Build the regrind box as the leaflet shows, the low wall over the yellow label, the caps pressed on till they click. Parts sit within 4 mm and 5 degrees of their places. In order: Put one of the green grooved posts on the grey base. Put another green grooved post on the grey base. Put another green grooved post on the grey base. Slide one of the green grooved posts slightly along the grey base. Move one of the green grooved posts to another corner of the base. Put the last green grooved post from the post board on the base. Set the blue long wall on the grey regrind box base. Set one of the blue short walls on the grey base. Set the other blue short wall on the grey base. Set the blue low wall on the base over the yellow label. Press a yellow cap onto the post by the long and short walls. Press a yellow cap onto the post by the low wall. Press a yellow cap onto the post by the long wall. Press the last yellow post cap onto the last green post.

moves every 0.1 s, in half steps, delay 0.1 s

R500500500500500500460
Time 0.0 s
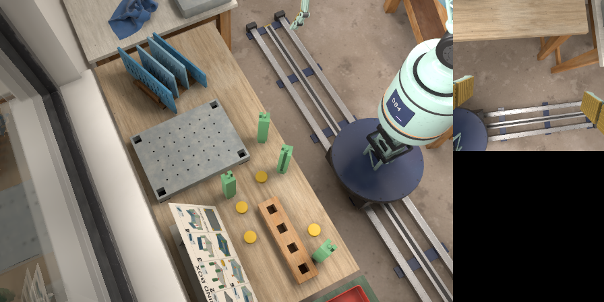C566 R550822543472596500479494598176e615634513

R499500498504492498460
R498502496510482497460
R495504494516470496460
R495506491522458495460
R494504489526450493460
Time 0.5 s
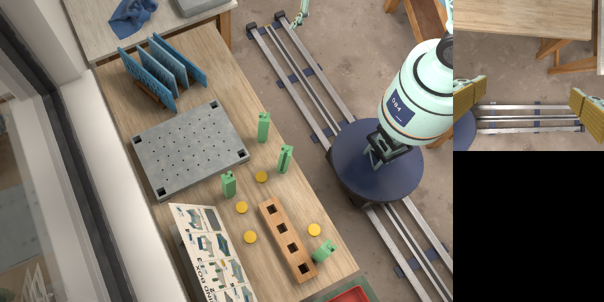C566 R550823543474596504463487592136e614634511

R496504488526448493460
R495504487526450493460
R495506487524450494464
R493504483523448497500
R491504482522448495500
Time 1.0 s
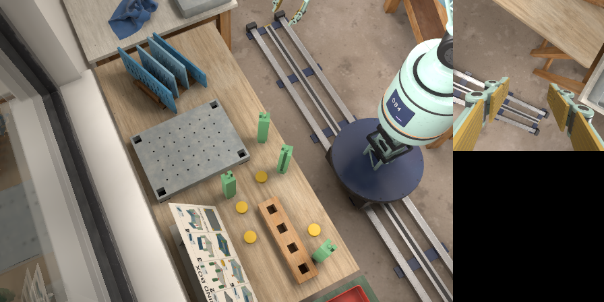C566 R548823539475596514425472560065e610634505

R489502479521450498500
R488502477520450499500
R485500472520448499500
R482500466518446500500
R478498462518444500500
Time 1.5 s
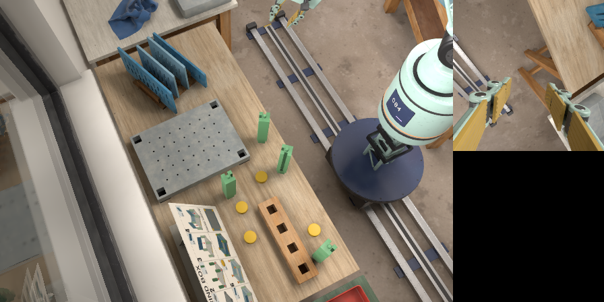C566 R545824533469593518407466513064e607634500

R478500457516446501500
R478500453514446502500
R475498448515444503500
R475498443513444504500
R476498436512444505500
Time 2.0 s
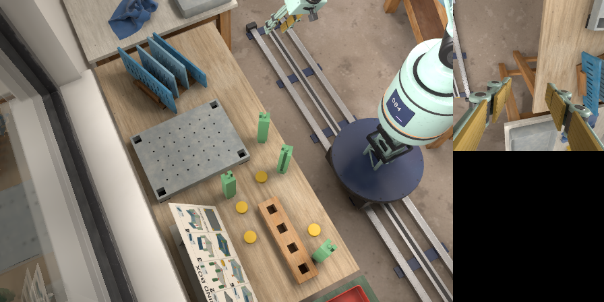C566 R539824521460590515414468461064e605634496

R477498431510444506500
R477498426510444506500
R479498421508442507500
R482498419506442508500
R487496414505442509500
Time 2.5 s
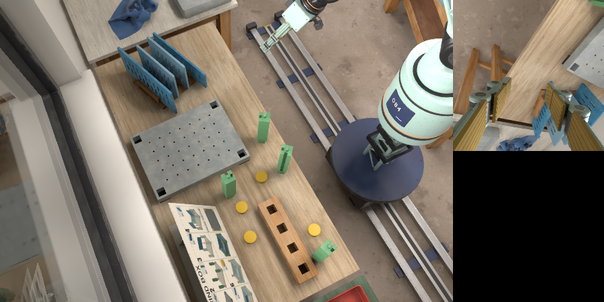C566 R533823502451587503446473420064e602635491

R487496410504442512500
R489496406504442512500
R495494403504442512500
R497494400502442512500
R502494400500442513500
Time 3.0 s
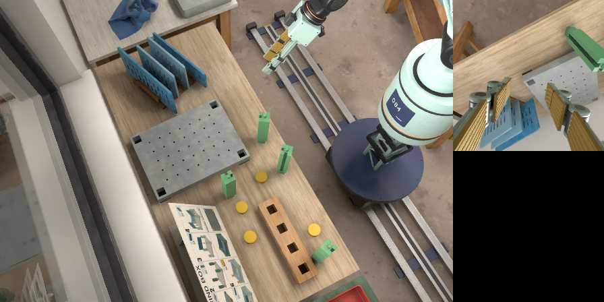C566 R530821476448583481500478402064e599635485

R505494398498442514500
R511492395498442514500
R516490397496442513500
R519490398496442513500
R521492399495442516500
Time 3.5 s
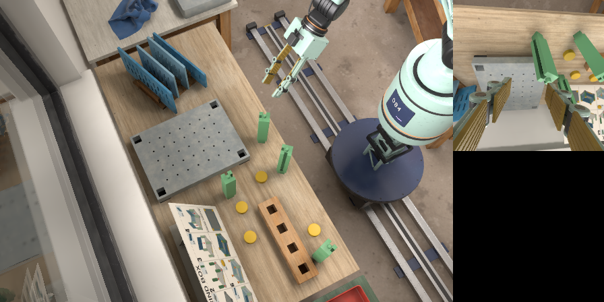C566 R533819451453579460545483413064e596637481

R524494395493442517500
R528494397493442517500
R530496398493442517500
R532504397491444518500
R531516396490444519500
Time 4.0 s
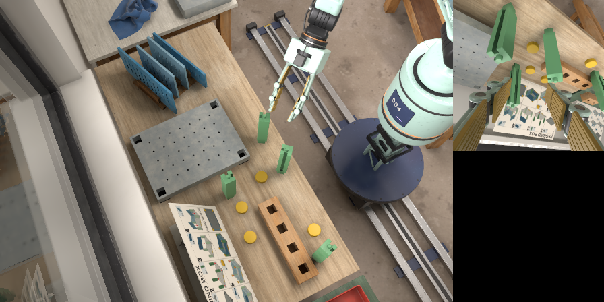C566 R540817424467572439584493446064e590640474

R523530411490454516500
R513538439492472511500
R506532468493486504500
R499518489
hold
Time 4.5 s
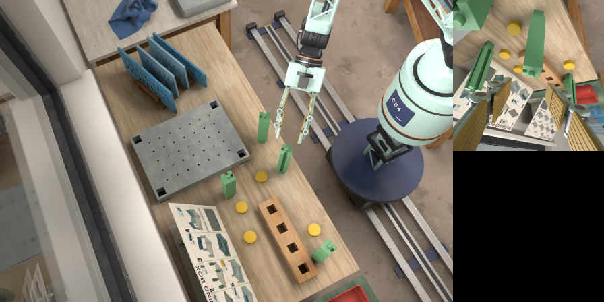C566 R545825407480566428596500473064e575651467

hold
hold
R500500500
R502504499
R503524496
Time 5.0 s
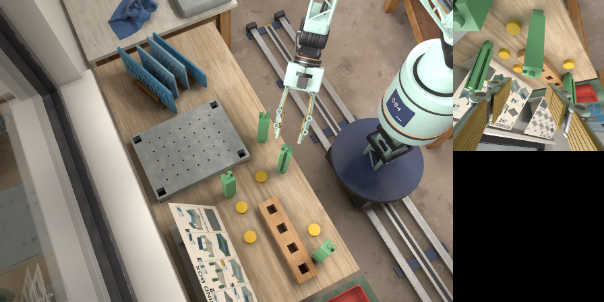C566 R545825407480566427596499472064e575652468

R504546491501502502500
R501560484
R498558479
R495554478
R493550479500500500500
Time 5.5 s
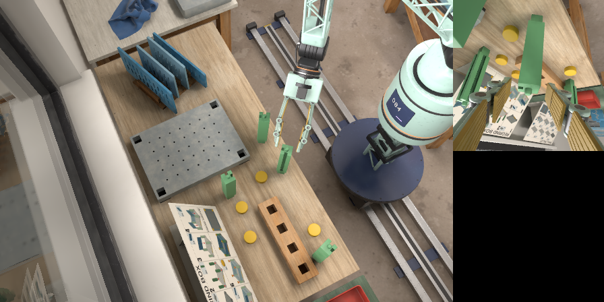C566 R545837404479566428596500472064e564662465

R495546482
R494540485
R497524490
hold
hold
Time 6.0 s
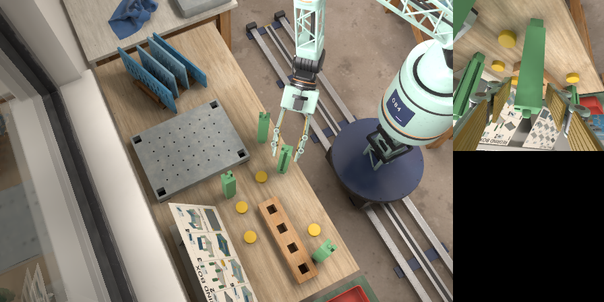C566 R544847400479565427596500472064e554673461

hold
R500500500500500500460
R500500500500500500460
R500500500500500500460
R500500500500500500460
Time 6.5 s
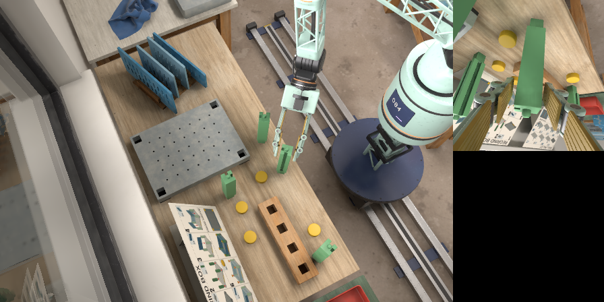C566 R544846400479565427596500472041e554673461

R500500500500500500460
hold
hold
hold
R500474500
R496450500500504500500
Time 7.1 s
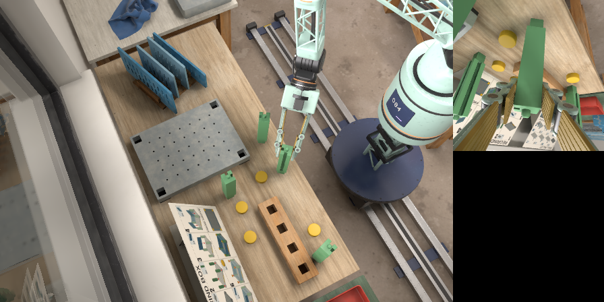C566 R543845400479565427596500472039e555672461

R481444503502512499500
R460454505501524502500
R445466511498532501500
R442470519499536503500
R440476520499538503500
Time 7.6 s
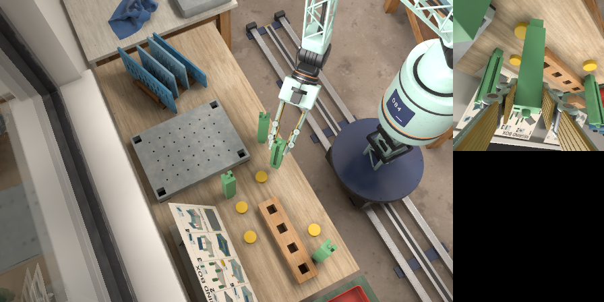C566 R535834402467566432590500455039e565661459

R442480519501538502500
R443484521501540502500
R444486523501540502500
R443488525501540502500
R443490525501540502500
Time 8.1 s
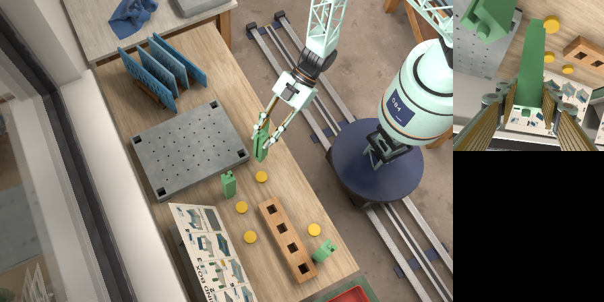C566 R519830408445565448568499427039e570656452

R439492525501538502500
R438496524503536501500
R451508519503528501500
R468520512503520501500
R482518505502512504500
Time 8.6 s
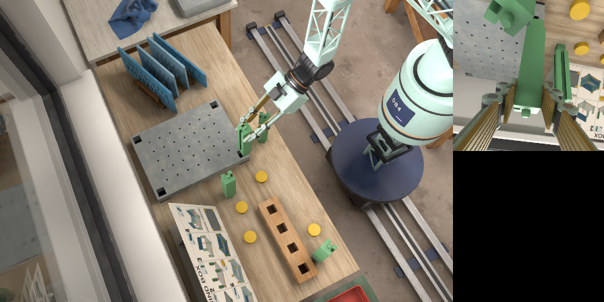C566 R506831413434566464547500412039e570657444

R494508501501506502500
hold
R501500502
hold
hold
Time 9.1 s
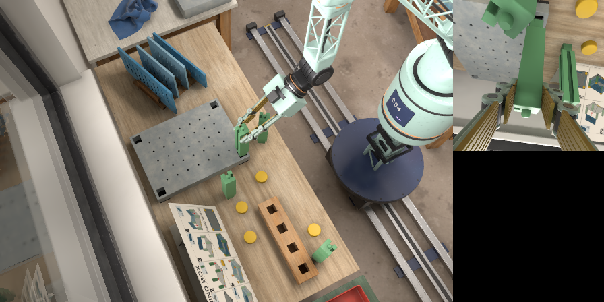C566 R505832413432566466545500411039e569658442

R500502500
R500506500
R500512500
R501518502
R501522502
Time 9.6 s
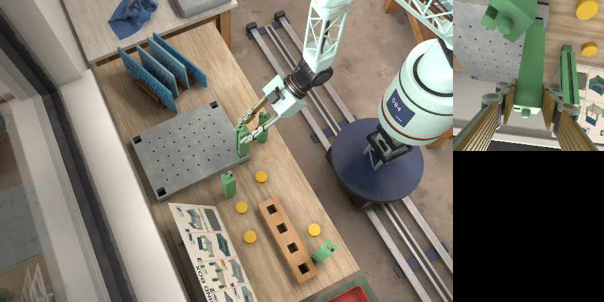C566 R505834413432566466545500411039e567661442

R500526500
R500528500
R500528500
R502526499
R502520499
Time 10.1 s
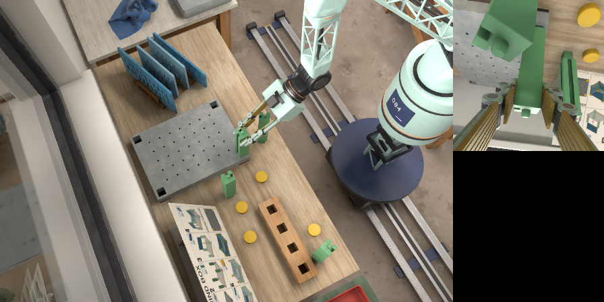C566 R505841413432565466545500411039e561667442

R502510499
hold
R500504500
hold
R500504500502500499522
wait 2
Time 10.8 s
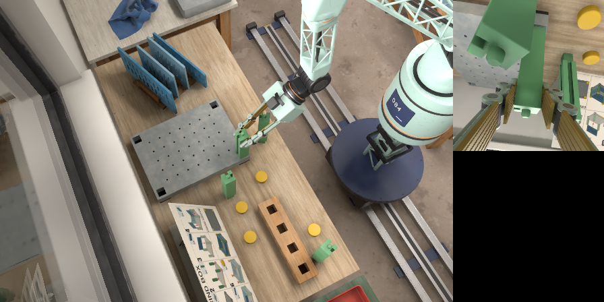C566 R505842413432565466545501411040e559669441

hold
hold
hold
hold
hold
R500470500498494501500
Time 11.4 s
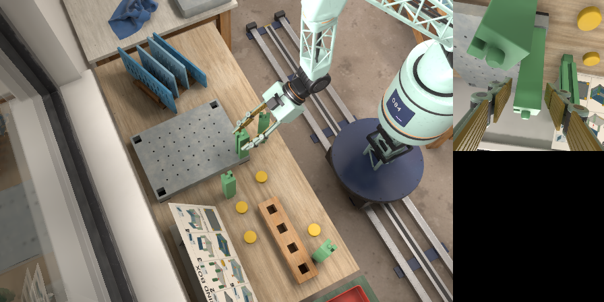C566 R505843413432566467545501411062e559669441

R500440500498486501503
R502422504498476501500
R502424504498468501500
R505428509496464502500
R509430513495462503500
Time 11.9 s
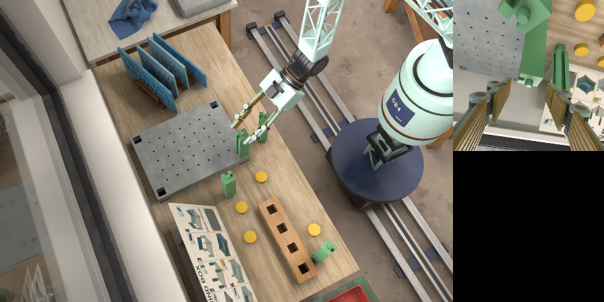C566 R506825414439564453562501421065e572654454

R514442522495460503500
R519454533494460501500
R530474545494460501500
R536494551494460501500
R537512553494460501500
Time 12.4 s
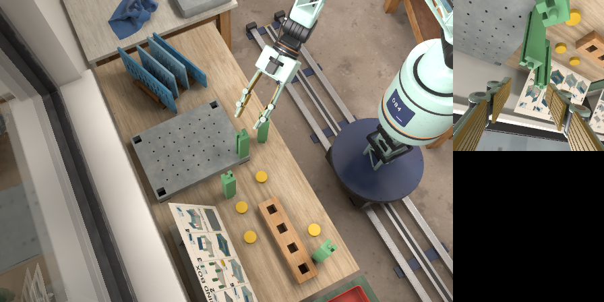C566 R511816421455562436582501443065e578649470

R537520553494460501500
R537526553495462498500
R536526556495462498500
R540528558495464498500
R537530557496466500500
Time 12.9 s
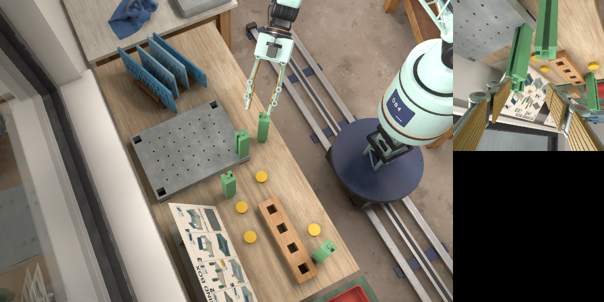C566 R520821435477559422596501473065e572657490

R530534541497472499500
R520534521499480498500
R508524507
hold
hold
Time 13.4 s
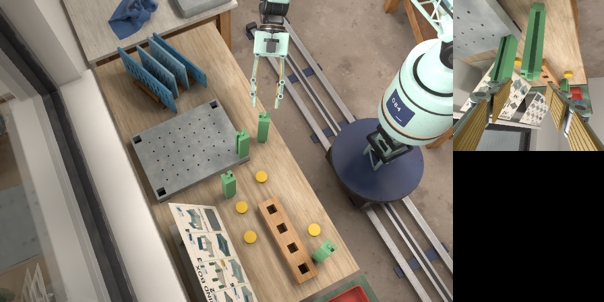C566 R526828442491557418599500489065e566667501

R500500500
R499504498
R500520491
R497540481502498499500
R497552477
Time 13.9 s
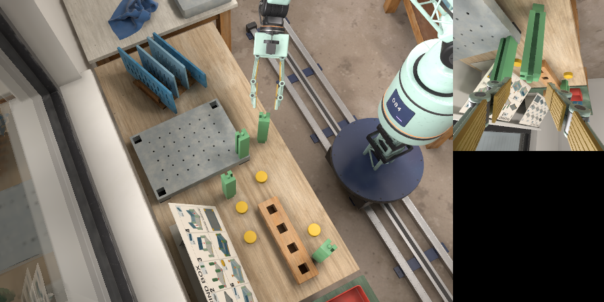C566 R526830441492557419599500490065e565667500

R497550477
R499546480
R499544480
R500542482
R501536484
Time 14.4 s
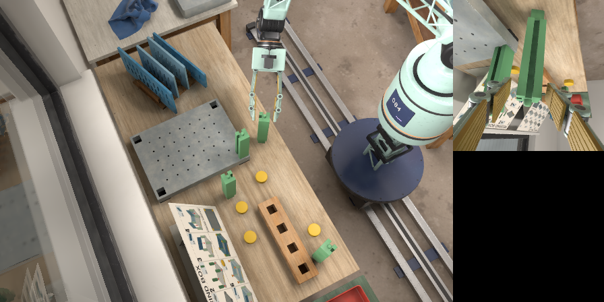C566 R525843435493557418600499491065e556678498

R500522491
hold
hold
hold
R500500500500500500460
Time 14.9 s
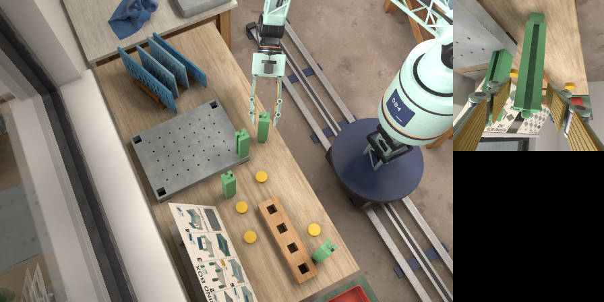C566 R525847434492558419600500490065e553682497

R500500500500500500460
R500500500500500500460
R500500500500500500460
R500500500500500500460
R500500500500500500460
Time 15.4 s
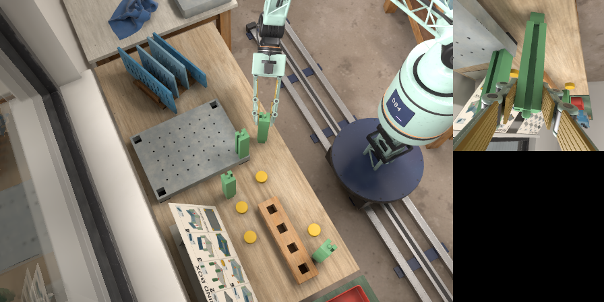C566 R525847434492558419600500490040e553682497

hold
hold
R498472501
R494446501500502500500
R471430501500506500500
R442434501500512500500
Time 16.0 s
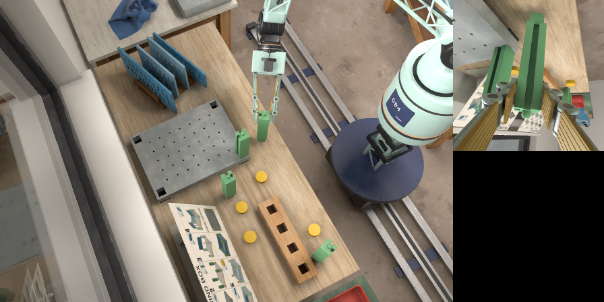C566 R524840434491558419599500489039e558674495

R416442494498518501500
R404448485498526501500
R396458473499532503500
R394468465499534503500
R394476456497536504500
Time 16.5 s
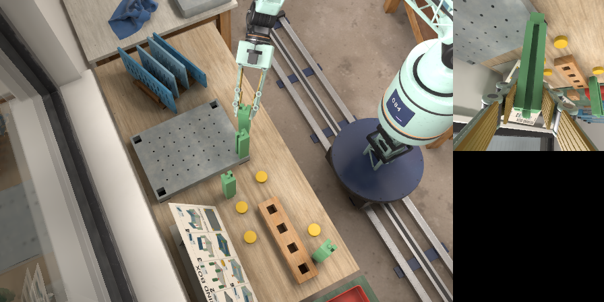C566 R504827431479559422596498473039e562667488

R396484448497538504500
R399488445500540504500
R402494438502542504500
R405498435502542504500
R407502431502542504500
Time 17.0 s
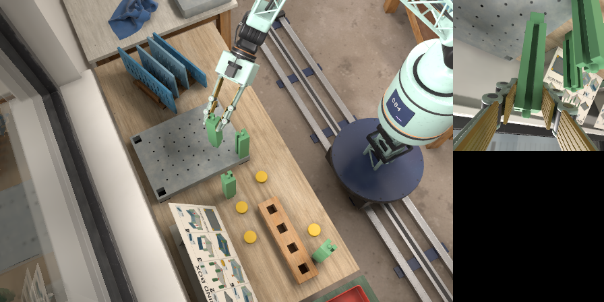C566 R474823416454558433582499443039e560666467

R409504430501542502500
R412506427501540502500
R414508426502538504500
R414510423502536504500
R416512422501534502500
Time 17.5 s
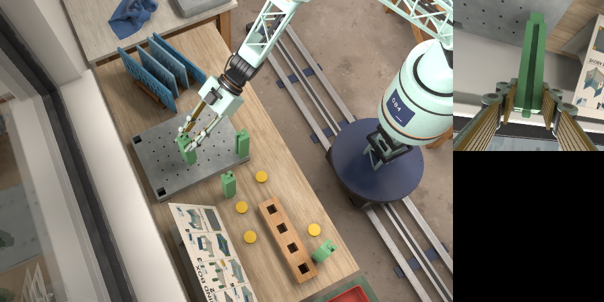C566 R453824399436558449562499421039e558669448

R418512421501530502500
R421516422502520504500
R424518425502510504500
R443526442
R464528462499502503500
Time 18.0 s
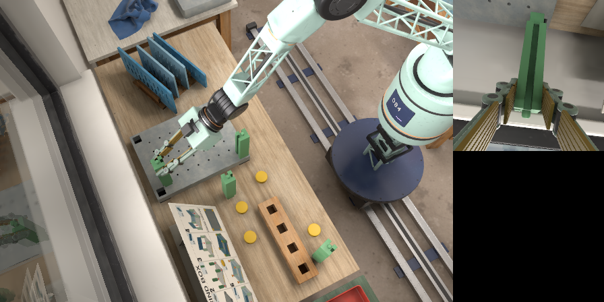C566 R432828379428559463546500411039e554679427

R484520483
hold
hold
hold
hold
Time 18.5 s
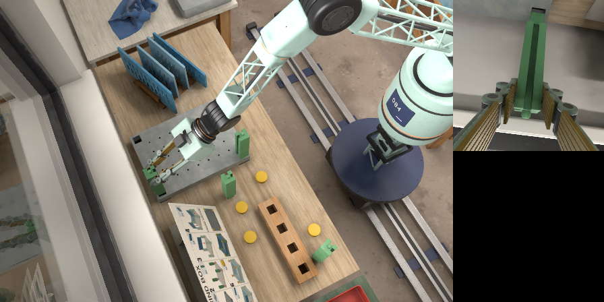C566 R427832374427558463545500411039e552685423

hold
R502504499
R502508499
R502512499
R500516500
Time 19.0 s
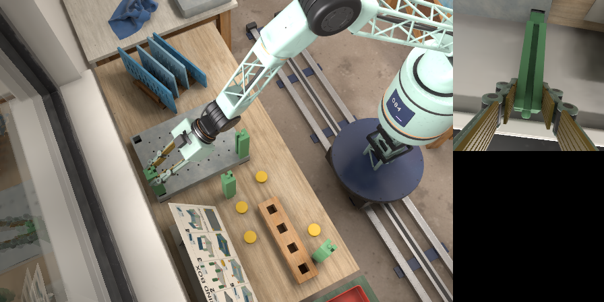C566 R427833374427558463545500411039e551685423

R500522500
R500524500
R500526500
R500528500
R500528500
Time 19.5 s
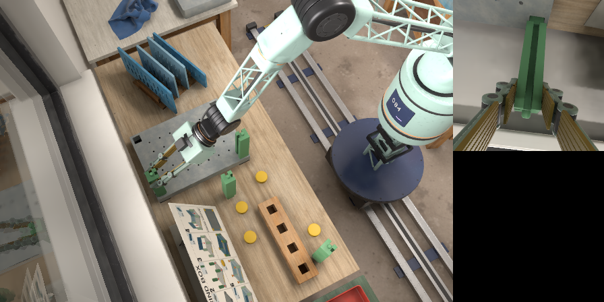C566 R427839374427558463545500411039e548691422

R500520500
R502510499
hold
hold
R500506500499500498523
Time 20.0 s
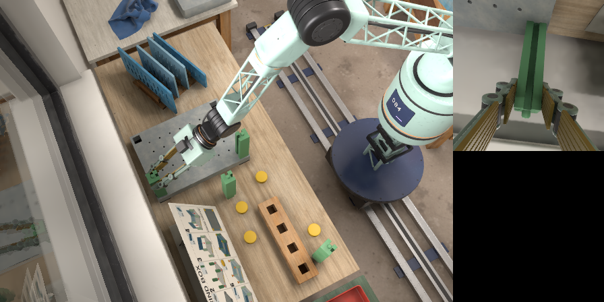C566 R427842374427558463545500411039e547693422

hold
hold
hold
hold
hold
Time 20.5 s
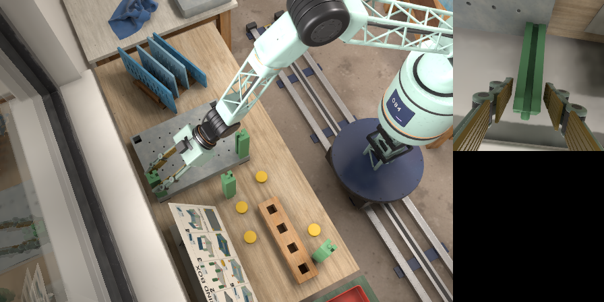C566 R427843373427558463545499411063e547693422

hold
hold
R503468501
R506434503
R519406510
R533408516
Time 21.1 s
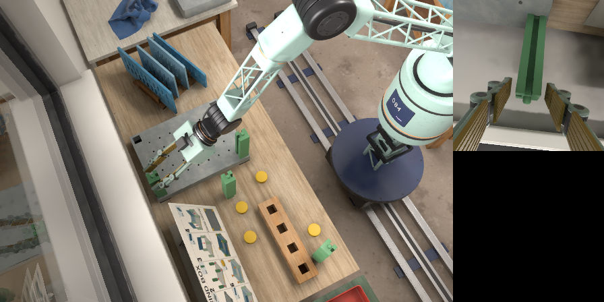C566 R429832374427557463545500411063e552684424

R558424524
R578440529500498500500
R594468530
R602492526
R607506519
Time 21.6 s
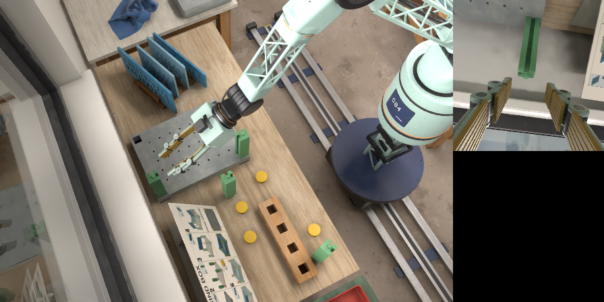C566 R449819381427557463545500411063e565666428

R608516513
R608520504502498499500
R608522495
R608520486
R608516482
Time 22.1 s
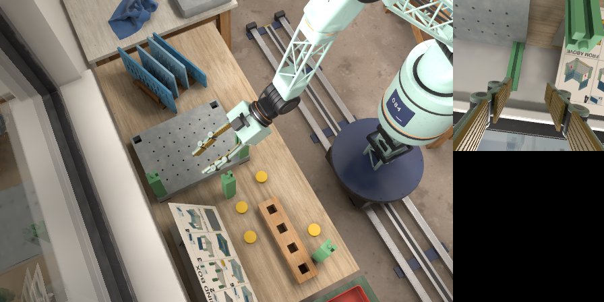C566 R477823382427557463545501411063e571661424

R606514478
R600514479
R575520483
R546526489
R518522495
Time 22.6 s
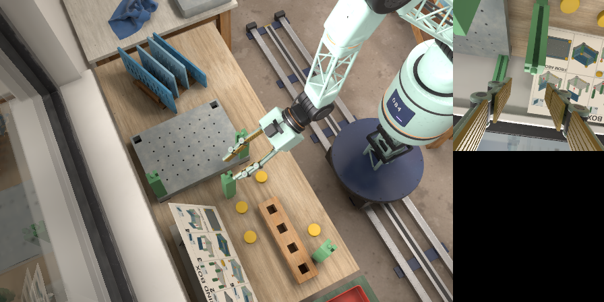C566 R499827378427557463545501411063e574661415

R506508499
hold
hold
R493520495
R484540490
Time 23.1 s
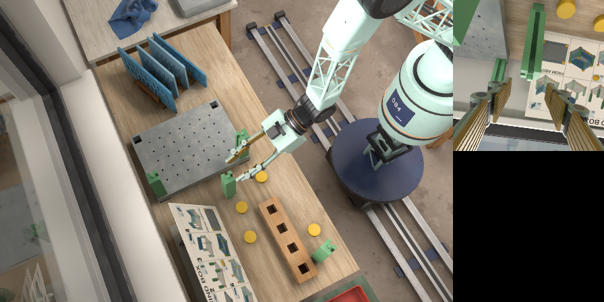C566 R500828378427557463546500411063e574662415

R477554487
R481552490
R482548491
R482546491
R485540492
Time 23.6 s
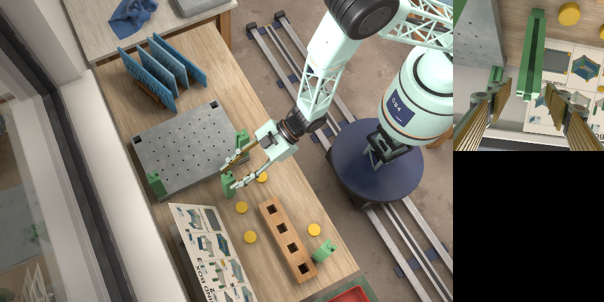C566 R494842375427558463546500411063e563676410

R487534493
R493522495
R497508499
hold
hold
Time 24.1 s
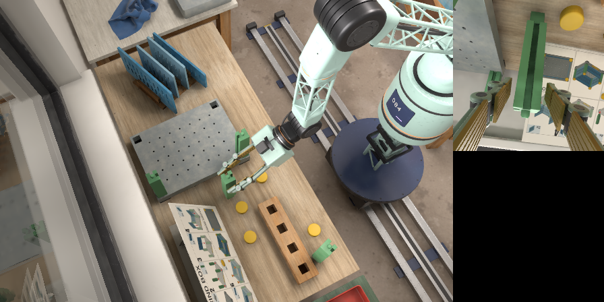C566 R492847374427557463546500411063e560680408

R500500500500500500460
R500498500500500500460
R500500500500500500460
R500500500500500500460
R500500500500500500460
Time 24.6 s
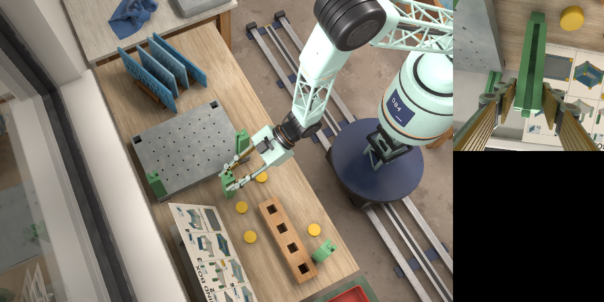C566 R492847374427557463546500411040e560680408

R500500500500500500490
R500500500500500500490
R500500500500500500490
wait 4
R499472498
R494444501500502500500
R471432513499512498500
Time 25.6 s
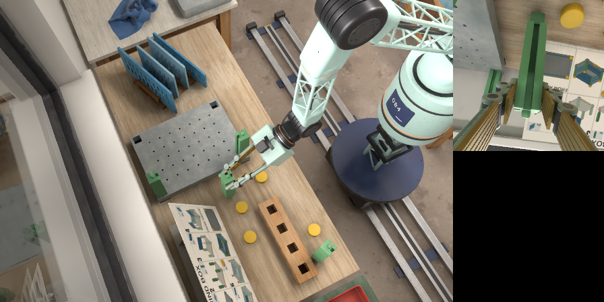C566 R492844374427557463546500411039e561679409

R441440524499522498500
R416454530500532500500
R410460536501538502500
R409470537501542502500
R411476537502544504500
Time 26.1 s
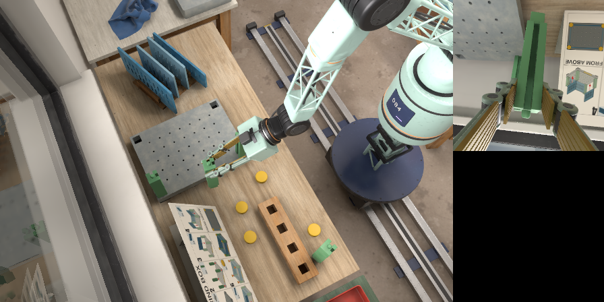C566 R471830382421558482521499402039e570667411

R417480536502544504500
R420484537502544504500
R421488539501544502500
R423488538502542504500
R426492539502542504500
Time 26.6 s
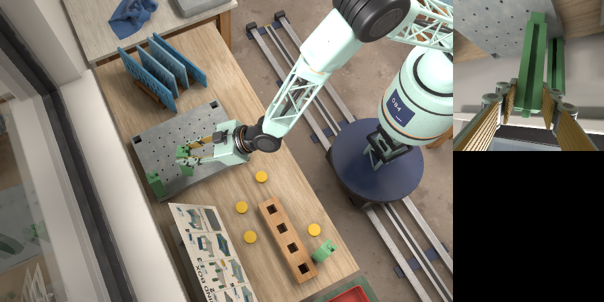C566 R450826392420558512484499401039e568672406

R427496541502542504500
R426496543502542504500
R427496545501540502500
R428498547502540504500
R428500549502540504500
